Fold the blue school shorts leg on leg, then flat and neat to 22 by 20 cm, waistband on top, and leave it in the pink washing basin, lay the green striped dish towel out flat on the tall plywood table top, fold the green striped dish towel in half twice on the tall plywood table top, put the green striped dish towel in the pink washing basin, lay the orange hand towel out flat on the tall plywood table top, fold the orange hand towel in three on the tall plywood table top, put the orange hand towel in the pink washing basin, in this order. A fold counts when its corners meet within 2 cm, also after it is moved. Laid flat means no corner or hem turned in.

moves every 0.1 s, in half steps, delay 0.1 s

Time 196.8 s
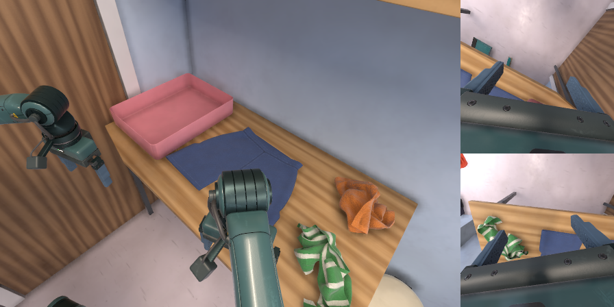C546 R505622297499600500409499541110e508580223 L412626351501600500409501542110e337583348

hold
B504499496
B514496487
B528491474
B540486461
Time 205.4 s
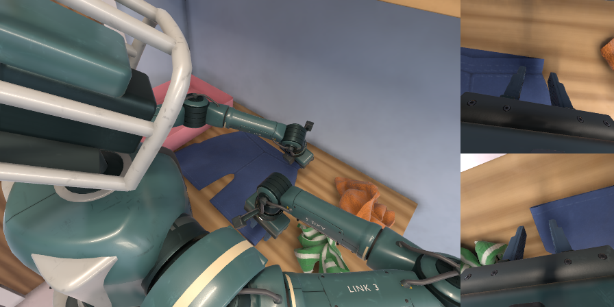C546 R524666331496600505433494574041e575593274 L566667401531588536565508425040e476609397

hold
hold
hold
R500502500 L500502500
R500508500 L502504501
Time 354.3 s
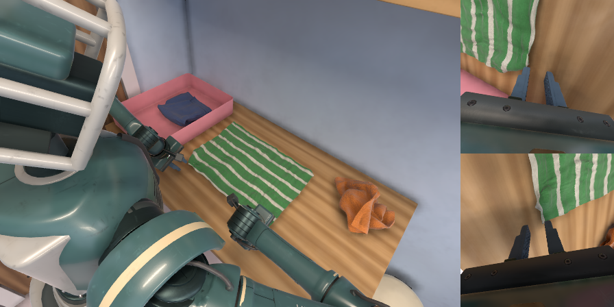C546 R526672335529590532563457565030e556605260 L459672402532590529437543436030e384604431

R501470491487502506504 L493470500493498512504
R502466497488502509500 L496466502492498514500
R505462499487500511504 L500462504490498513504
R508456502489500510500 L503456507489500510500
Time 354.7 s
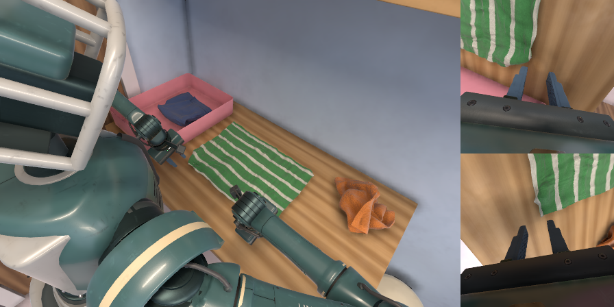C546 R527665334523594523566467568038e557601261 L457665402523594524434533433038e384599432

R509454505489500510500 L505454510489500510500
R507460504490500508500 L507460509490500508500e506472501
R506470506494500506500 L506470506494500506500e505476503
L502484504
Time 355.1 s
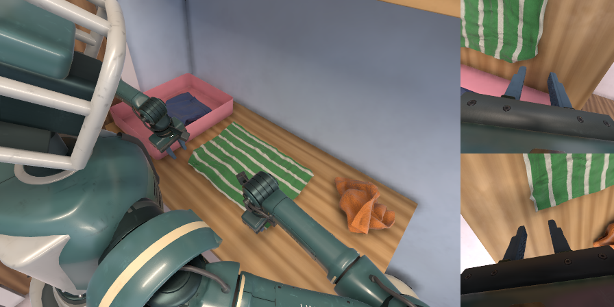C546 R528656335517597518568475569038e558596262 L459657404518597518432525431038e385593432

R502496501 L502496501499500502500
R500498500
L500500500
R500500500
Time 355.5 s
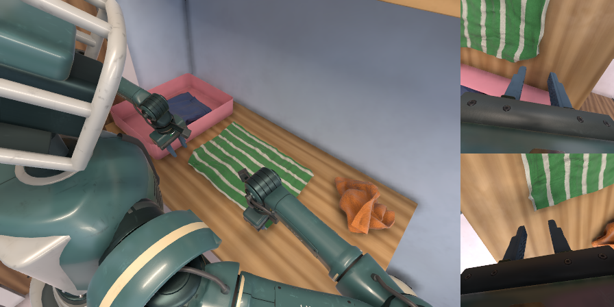C546 R528656336517597518568476569038e558596262 L459656404517597517432524431038e385593433

R506500506499504502500 L500500500
R511498513501510503500 L503500499
R518496520501514503500 L507502497
R526494527502520504500 L509502496
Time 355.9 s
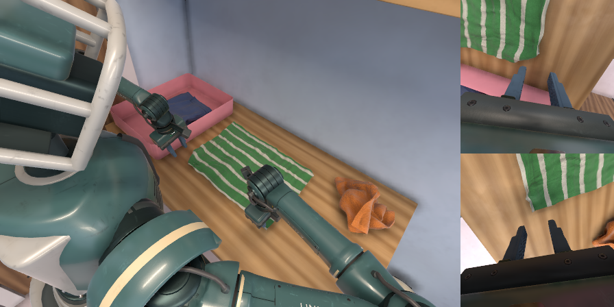C546 R531655338516597517572477565038e558596263 L459656404517597517432524431038e386593433

R533494534501526505500e505492519 L509502496
R535494539503530507500 L509502496
R539494544503532507500 L512504496
R542496546503534507497 L515504495500500500497
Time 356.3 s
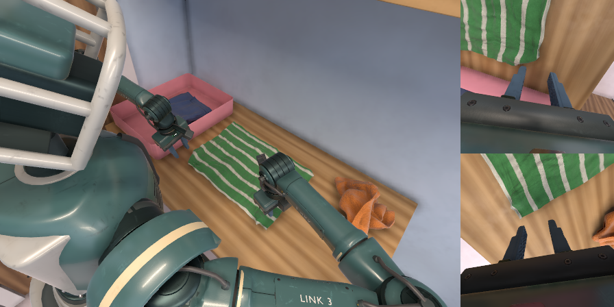C546 R538654346516598515585479548038e559595269 L462657403517597517432524431038e389594433

R542496546503536507500 L515504495
R540496545505538508500 L513506494500500500496
R540498545505538508500 L512506496
R539500544505536508500 L512508496
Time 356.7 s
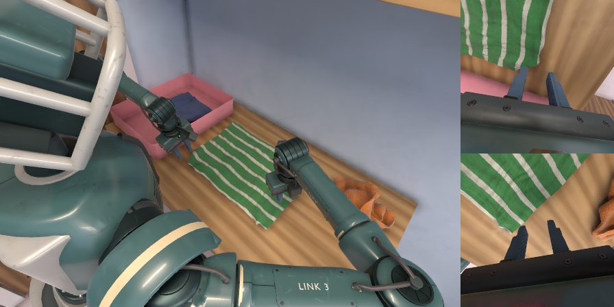C546 R547654356514598513596483522035e559596276 L464658401517597517432524431034e393594434

R539498544505536508500 L512508496
R537498543503536507497 L513508494
R535500542502536508500 L514508497
R535502542502536508500 L513508498497500501497
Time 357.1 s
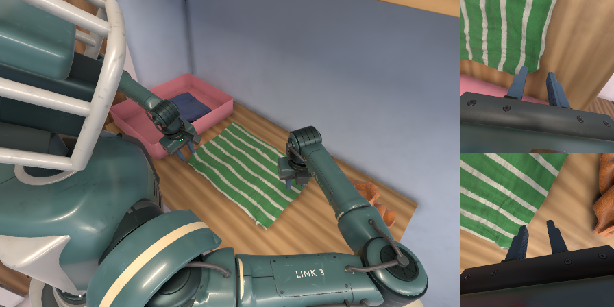C546 R555654365512599512599489496032e559597284 L467659401517597517432524431034e397595434

R535506542502536508500e494500541 L512510496495500504500
R534510541500536507500e492502544 L512510496494500506500
R535516539499536509500e490504543 L511512497493500508500
R532522540501536510500 L511514497493500508500
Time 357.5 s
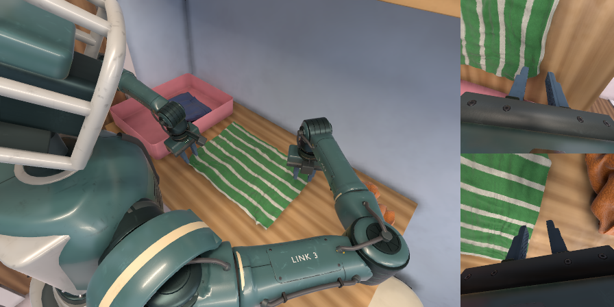C546 R562656373508599509595495469032e557597293 L470662400513598513431518430031e400596434

R532528540501536510500 L513516498494500506500
R530532539499536509497 L511518497494500506500
R528534535499534509497 L510518499494500506500
R524532533500530507500 L510516499494500506500
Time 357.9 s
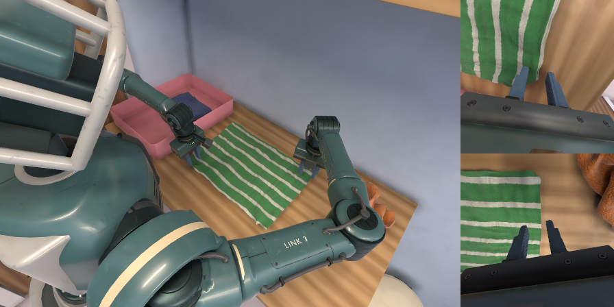C546 R569662381503600507584501446029e553601304 L472665399508599509431512429031e404598434

R521528527501526505500 L508514498495500504500
R516524524501522505500 L507512500496500502500
R513518517500518504500 L505510499496500502500
R509514512501512503500 L503506499
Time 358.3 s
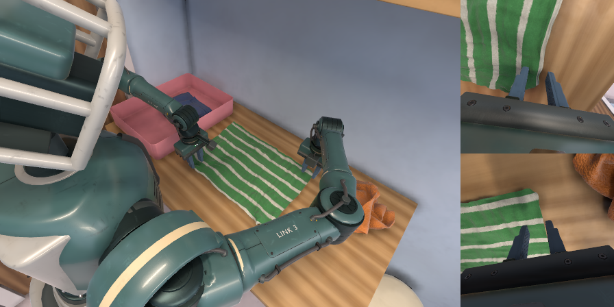C546 R573668386500600507573505432029e549603312 L474668399506600505430508429031e406599433

L503502499
R502502501
L500500500
hold
R500502500 L500502500499500502500
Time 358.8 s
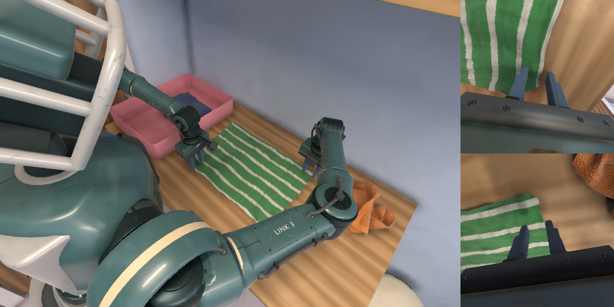C546 R573669387500600507572505431029e549604313 L474668399505600505430507429031e407600433

R501506503497500501500 L500506500
R502514504 L499512502499500502500
R501522505497500501500 L498520503499500502500
R504526505496502500500 L499524502496502502500
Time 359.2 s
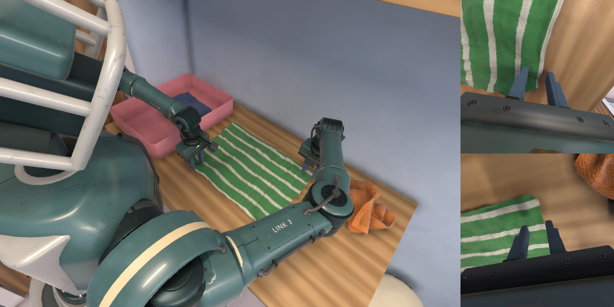C546 R574671387499600506572505430029e547605315 L474671399504600504430506429031e407601433

R503526507495502501500 L499524502496502502500
R503524507495500501500 L499522502498500503500
R501522505 L499520502498500503500
R502518504497500501500 L499516502
